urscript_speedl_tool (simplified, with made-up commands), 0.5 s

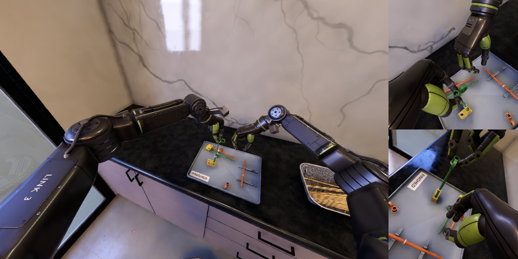R 227 468 447, -7 98 -16, -92 0 40, 18, tips 15 30 124, 23 63 125, 6 64 125, -10 40 66, -22 39 60. L 113 400 438, 20 96 -21, -60 -5 -80, 2, tips 15 -34 124, 16 -57 125, 7 -45 63, -10 -42 56, -22 -42 51. Base. Camera 606, 0 62 78, 100 0 0

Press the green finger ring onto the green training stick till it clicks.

right: speedl(in_tool([0.000, 0.000, 0.000, 0.00, 0.00, 0.00]), a=5)
right: rq_move(206)
right: set_thumb([0.000, 0.000, 0.000])
right: set_index([0.000, 0.000, 0.000])
right: set_middle([0.000, 0.000, 0.000])
right: set_ring([0.000, 0.000, 0.000])
right: set_little([0.000, 0.000, 0.000])
left: speedl(in_tool([-0.038, -0.004, 0.108, 0.00, 0.00, 0.00]), a=5)
left: rq_move(255)
left: set_thumb([0.000, 0.000, 0.000])
left: set_index([0.000, 0.000, 0.000])
left: set_middle([0.000, 0.000, 0.000])
left: set_ring([0.000, 0.000, 0.000])
left: set_little([0.000, 0.000, 0.000])
set_base([0.000, 0.000, 0.000])
